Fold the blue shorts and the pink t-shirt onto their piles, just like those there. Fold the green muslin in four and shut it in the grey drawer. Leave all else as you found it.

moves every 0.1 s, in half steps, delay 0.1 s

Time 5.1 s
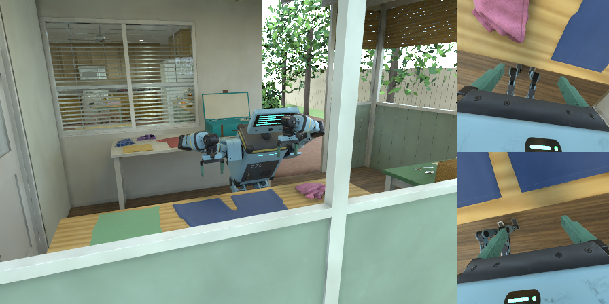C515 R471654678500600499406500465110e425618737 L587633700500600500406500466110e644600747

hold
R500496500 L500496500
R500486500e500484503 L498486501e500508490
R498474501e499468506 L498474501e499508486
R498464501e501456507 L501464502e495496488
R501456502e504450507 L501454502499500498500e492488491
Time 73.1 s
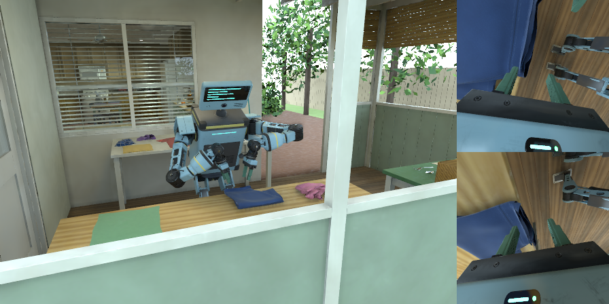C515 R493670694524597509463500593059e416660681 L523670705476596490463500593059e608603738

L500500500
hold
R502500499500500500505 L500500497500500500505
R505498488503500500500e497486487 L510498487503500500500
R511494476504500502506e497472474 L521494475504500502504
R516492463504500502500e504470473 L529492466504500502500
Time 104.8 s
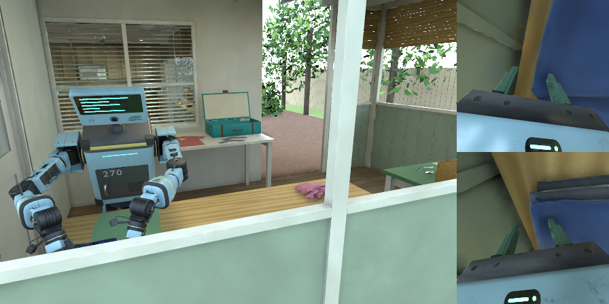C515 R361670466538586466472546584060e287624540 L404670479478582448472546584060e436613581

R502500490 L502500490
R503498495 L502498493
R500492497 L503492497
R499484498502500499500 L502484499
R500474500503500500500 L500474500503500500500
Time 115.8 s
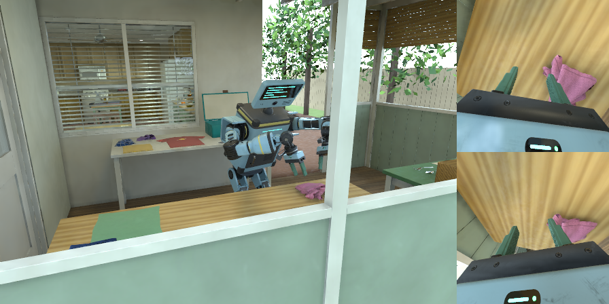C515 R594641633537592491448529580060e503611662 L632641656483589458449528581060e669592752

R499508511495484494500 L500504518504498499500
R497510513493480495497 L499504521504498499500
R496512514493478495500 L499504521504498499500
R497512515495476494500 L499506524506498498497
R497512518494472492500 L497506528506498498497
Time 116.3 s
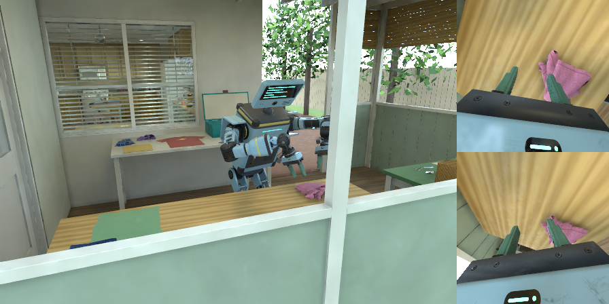C515 R593644637544590493435536567057e498615662 L632642662485591462447525581059e671592754

R495514519491470492500 L497506531507498499500
R495514519491468492497 L498508533509496498500
R497516521491468492500 L497510534509496498500
R495516522491466492500 L495510535509498498500
R493518524492466491500 L496510537510498497500e506486511
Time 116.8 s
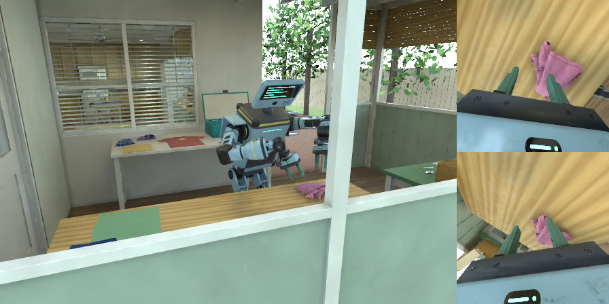C515 R592648643551586500422547541054e492619664 L631644671488594468446521581057e674591758

R495518522491466489500 L496508537510496497500
R493518524490466490497 L496508537509496498500
R493518524490468490500 L498510538509496498500
R496518524491468489500 L499508540509496498497
R496520524492470491500e484510506 L496508539510496497497
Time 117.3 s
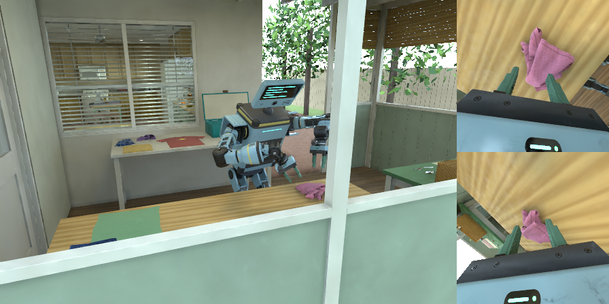C515 R590653649558581510419557510051e486624666 L630647682491597476443515581056e676588761

R495520522492472491500e484508506 L495510541510496497500
R494518521493472488500 L496510539510498497500
R494518521493474488496 L497508541510498497500
R495520519494478489500 L496508539509496498500
R497520518495480491500 L496508537509496498500
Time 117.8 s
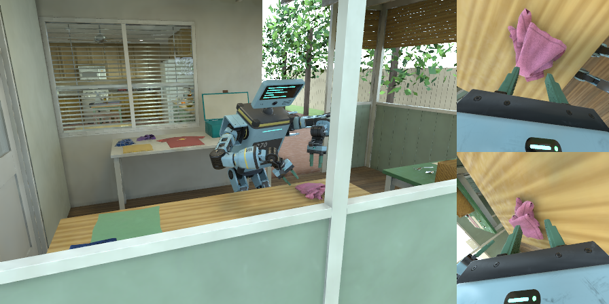C515 R589658655562576519425565486047e482627668 L629649693495599484441510580054e678588764

R496518517495484491500 L496510537509496498500e504492507
R497518515497488490500 L496508537509496498500
R499518514500492490500 L497506534509498498500
R500518513500494490500 L498508533509498498500
R507520512501496489500 L498508533507498496500
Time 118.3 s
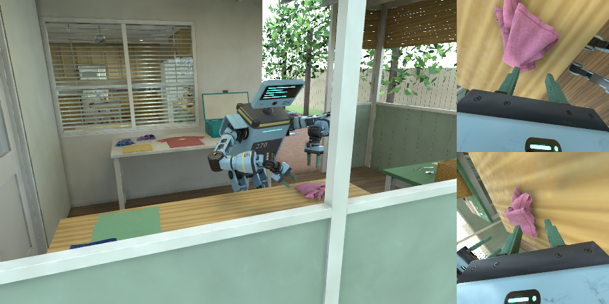C515 R588663659567570524434571476047e479631671 L628651703497600492438505579054e679586766

R515520516504500489500 L497506528506496498497
R524522519504500489500 L497504525506498498500
R528522518504500489500 L497506525507498499500
R530520517505500488500 L498506523507498499500
R530518517504500489500 L498504520504498499500
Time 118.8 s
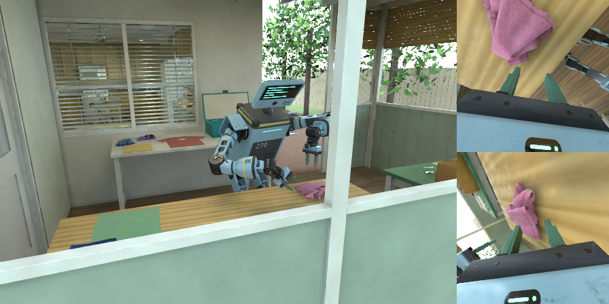C515 R595669664574562527442579478047e481638673 L627653710499600498436501577051e680586767

R524516514504502492500 L497502515503498497500
R517512512503502495500 L499502511
R509506505502500496500 L501502507503500500500
hold
hold
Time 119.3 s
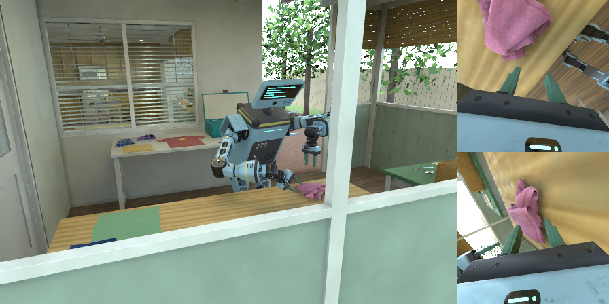C515 R599672666577557528446582480047e483641674 L627653713500600500436500577051e681586768

hold
R508502501500500497496
R517506502502500493493
R523510502504500492500
R526512500504500489500
R528514503504500489500e519518508
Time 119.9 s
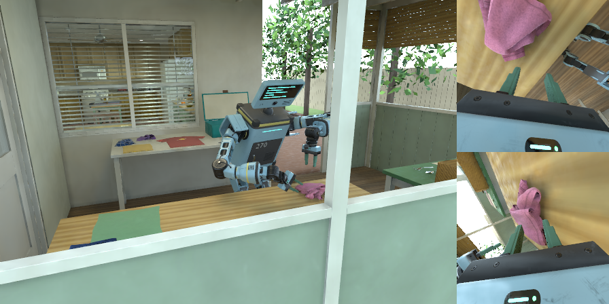C515 R603674666580553529450585482040e487645675 L627653713500600500436500577051e681586768

R528512503504500489495e521516506
R528510503504500492500
R525510505503502495500
R521506506
R519504508499500498500
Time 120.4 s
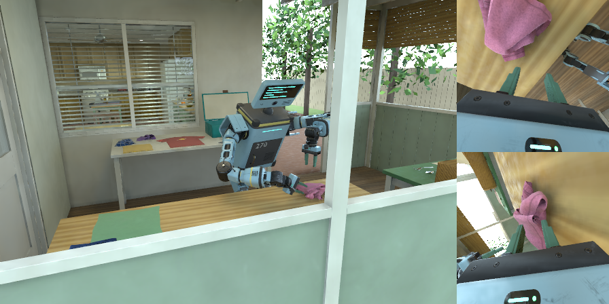C515 R610677667584545530457589485035e492649677 L627653713500600500436500577051e681586768

R521504506
R521504506
R518502506
R518502506
R516504507
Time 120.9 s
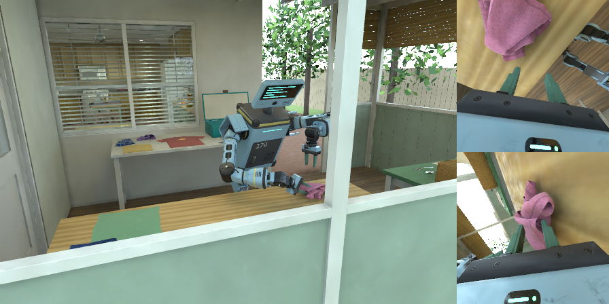C515 R615678669584545530458589484035e497650677 L627653713500600500436500577051e681586768

R515502506
R511500504
R508500504
hold
R503500500
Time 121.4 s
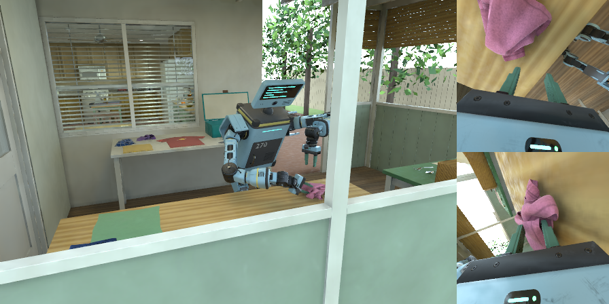C515 R619678670584545530457589484035e499651677 L627653713500600500436500577051e681586768

hold
hold
hold
R502500499500500503500
R503500500498500507497
R507500502496500508509
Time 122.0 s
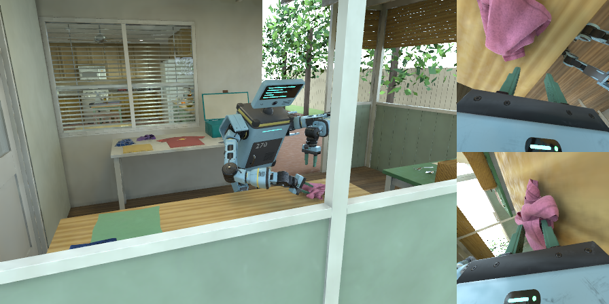C515 R619678670583547530456588484035e500650676 L627653713500600500436500577051e681586768

R507500502498500510500
R507500502498500510500
R507502502496500508493
R507502502496500508500
R504502502496500511490
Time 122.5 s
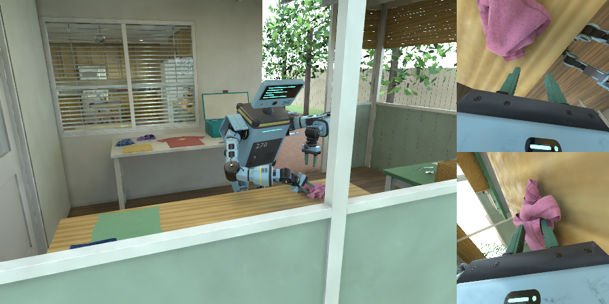C515 R621678671579554528449584482027e503647674 L627653713500600500436500577051e681586768

R504502502496500511500
R506502501496500508493
R504504502
R501502502498500504493
R500504500
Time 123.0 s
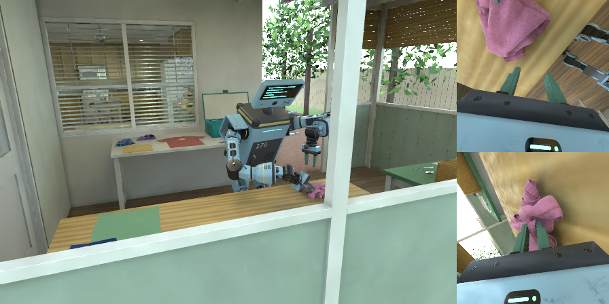C515 R622679671575561527443579479010e506644673 L627653713500600500436500577051e681586768

R500504500500500500495
R500506500500500500495
R499504498
hold
hold
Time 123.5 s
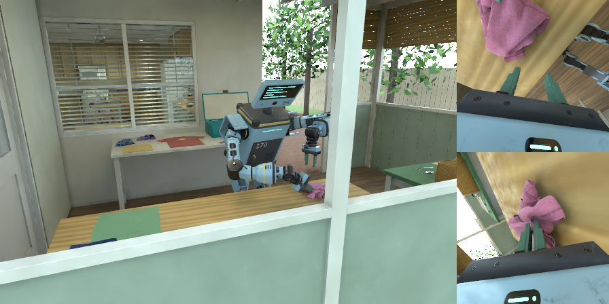C515 R622680671574562527442579479005e506645673 L627653713500600500436500577051e681586768

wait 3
R497494500
R493486498500500503500e494484489
R490478498
R487474497498500504500
R485470497498500504500
